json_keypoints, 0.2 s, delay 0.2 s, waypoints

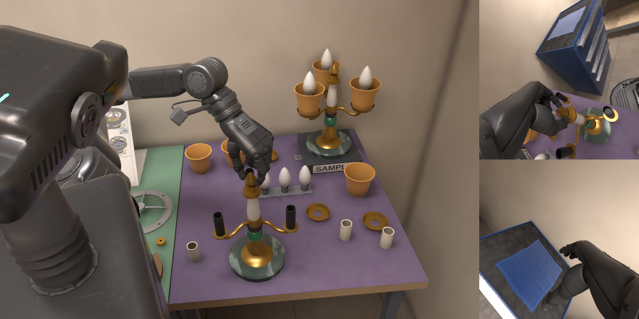R 338 -518 510, 0 0 -100, 100 0 0, 96, tips 15 -12 123, 21 106 124, 4 106 125, -13 107 122, -28 104 102. L 298 272 270, 0 0 -100, -50 86 0, 12, tips 17 -29 124, 15 -66 125, 6 -45 69, -10 -42 61, -21 -40 55. Base. Camera 91 -308 811, 24 74 -62, 93 -37 -8
{"right": {"points": [337.4, -518.2, 630.3, 280.0, -518.0, 510.1, 396.0, -518.0, 510.6], "thumb": [14.9, -12.0, 123.1], "index": [21.1, 105.6, 124.2], "middle": [3.9, 106.3, 125.3], "ring": [-12.6, 106.7, 121.6], "little": [-28.2, 104.4, 102.2]}, "left": {"points": [297.9, 271.5, 390.0, 290.0, 285.4, 270.0, 305.8, 258.1, 270.0], "thumb": [16.9, -28.6, 124.0], "index": [15.1, -65.5, 124.8], "middle": [6.4, -44.8, 68.7], "ring": [-9.7, -42.0, 61.3], "little": [-21.1, -40.3, 55.5]}, "base": [0.0, 0.0, 0.000]}

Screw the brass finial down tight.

{"right": {"points": [338.1, -518.1, 630.4, 280.0, -517.9, 510.4, 396.0, -517.9, 510.3]}, "left": {"points": [297.6, 271.4, 390.3, 292.6, 280.3, 270.4, 302.6, 263.0, 270.3], "thumb": [11.9, -39.9, 122.3], "index": [18.9, -53.9, 122.4], "middle": [6.4, -44.8, 68.9], "ring": [-9.8, -42.0, 60.5], "little": [-20.7, -40.4, 55.6]}, "base": [0.4, 0.1, -0.001]}
